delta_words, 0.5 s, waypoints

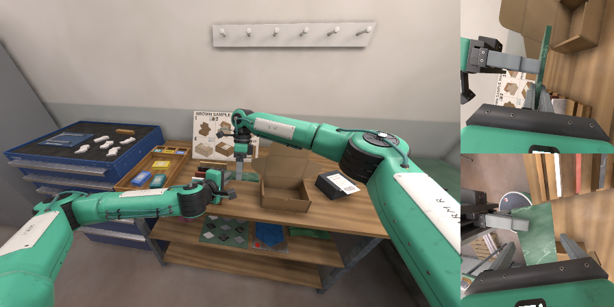R 38 410 468, -5 94 -34, 14 35 93, 96. L -8 418 450, 47 33 82, -5 94 -35, 9. Base. Camera 593, 0 56 83, 100 0 0

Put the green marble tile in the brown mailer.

R left 1 down 10 near 4 tipaway 0 close 40 L up 1 tipaway 0 close 9
